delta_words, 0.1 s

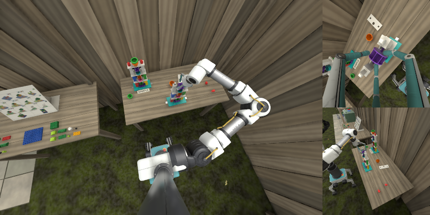R 162 766 496, -11 91 39, 25 41 -88, 48, tips 0 -30 199, 26 17 200, -26 15 199. Base. Camera 1082, 0 93 36, 100 0 0

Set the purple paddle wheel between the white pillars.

R right 3 up 24 near 11 tipaway 0 open 2t500500500i502501500m500500500
